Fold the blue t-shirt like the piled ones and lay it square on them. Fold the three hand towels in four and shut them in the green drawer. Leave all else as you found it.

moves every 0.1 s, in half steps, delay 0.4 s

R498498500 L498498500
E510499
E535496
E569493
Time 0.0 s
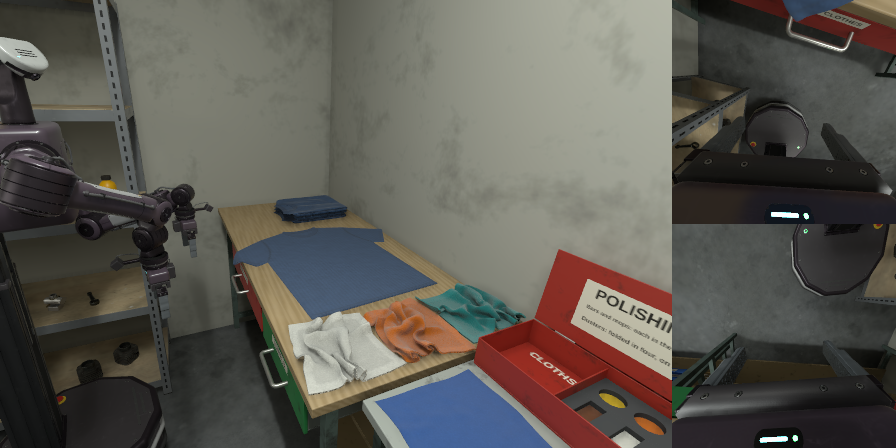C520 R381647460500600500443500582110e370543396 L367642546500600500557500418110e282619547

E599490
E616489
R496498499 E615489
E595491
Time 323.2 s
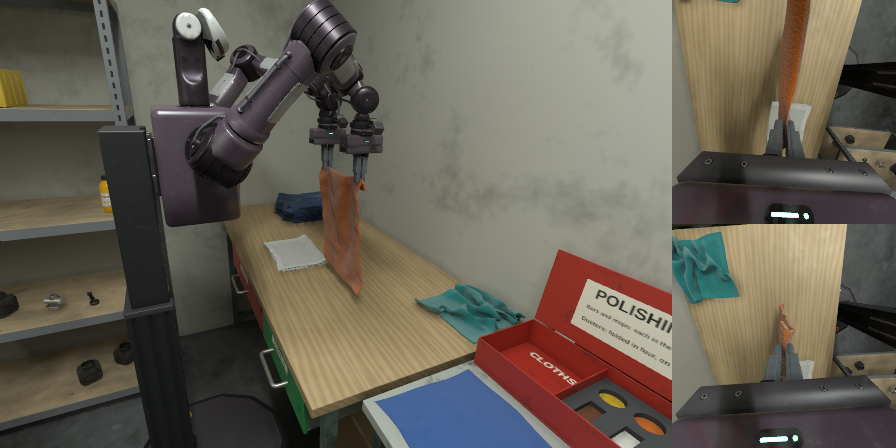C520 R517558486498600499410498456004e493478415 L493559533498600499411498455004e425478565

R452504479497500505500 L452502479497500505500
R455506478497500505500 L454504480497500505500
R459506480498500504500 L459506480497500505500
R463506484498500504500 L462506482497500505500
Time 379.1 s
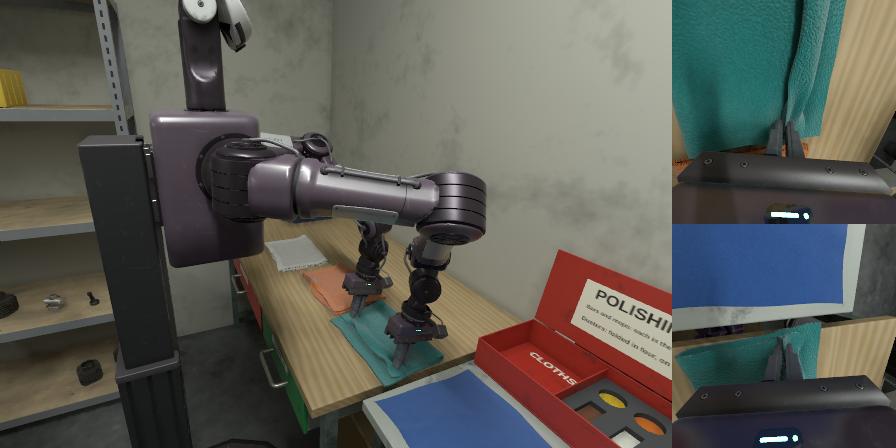C520 R543654415482598491412480456004e542538366 L519654465482598491412480457004e484540507

R496502498502500492504 L496502500503500493503
R495502497502500496507 L494504499502500496507
R493502497501500498500 L492502498
R493502497500500500513 L490502497500500500513
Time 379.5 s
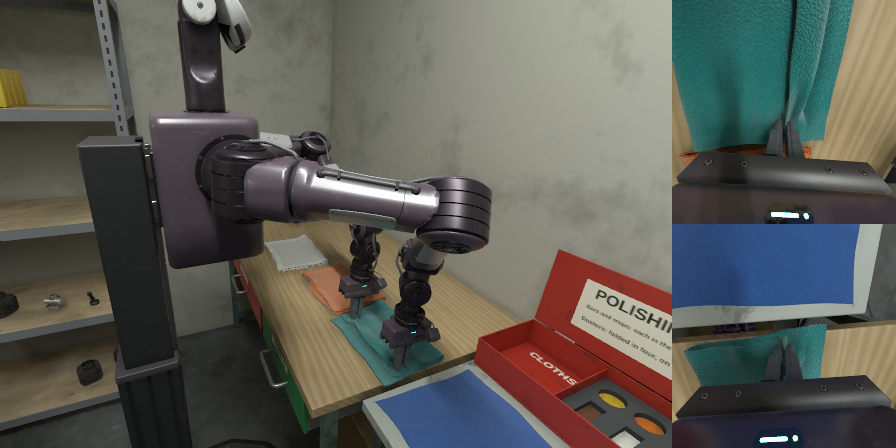C520 R543655415493600497411493456004e541539360 L519655466493600497411492456004e483540510

R490502497 L490502497
R492502498498500499506 L492502498500500500505
R491502496 L492502498
R491500496500500500505 L490502497500500500506
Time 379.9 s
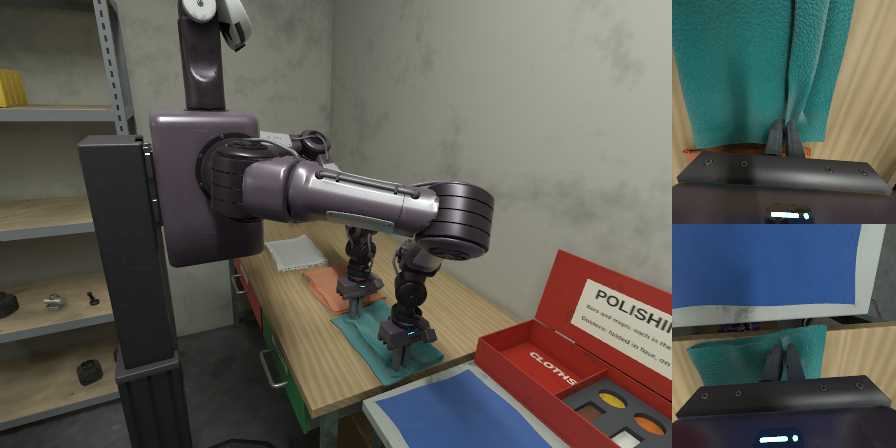C520 R543655415497600499410497456010e540540358 L519655465497600499411497455008e483539510

R491502496 L488502497
R491502496500500500506 L490500497500500500505
R489502495 L490500497
R491502496500500500505 L490502497499500502506
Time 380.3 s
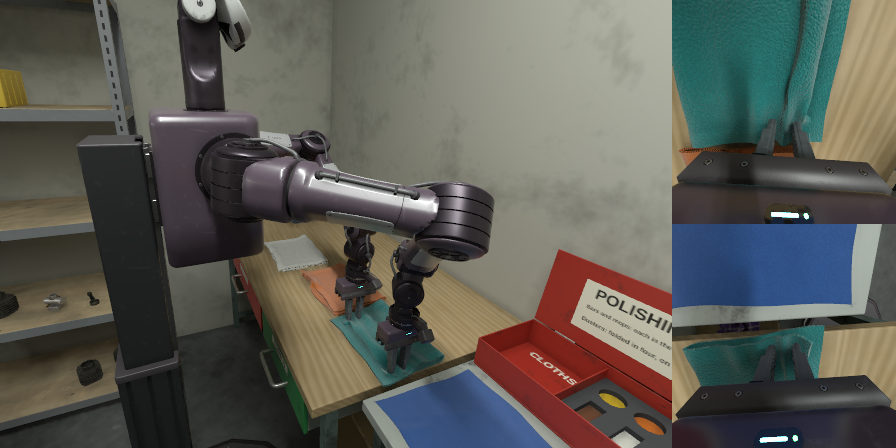C520 R542655415498600498410497456023e540540357 L518655465497600499411497455022e483539510

R490502497 L487502498
R490502497499500502505 L489502499500500500504
R489502495 L490502497
R491500496 L490502497500502500503
